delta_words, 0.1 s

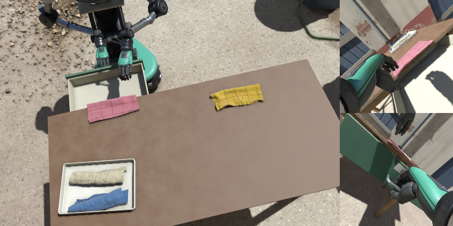R -497 1453 1001, 8 83 -55, 22 -55 -81, 22, tips 15 29 124, 18 66 125, 4 66 124, -13 66 121, -27 69 109. L -344 1284 831, -4 89 -45, 7 45 89, 44, tips 15 -17 125, 21 -76 125, 4 -76 125, -13 -77 121, -27 -78 109. Base. Camera 2154, -6 91 42, 100 7 0

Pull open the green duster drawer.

R near 1 open 2t500499500i503500501m500501501r500502501l500501500 L right 0 close 1t500500500i500500500m500500500r500500500l500500500 B500500500
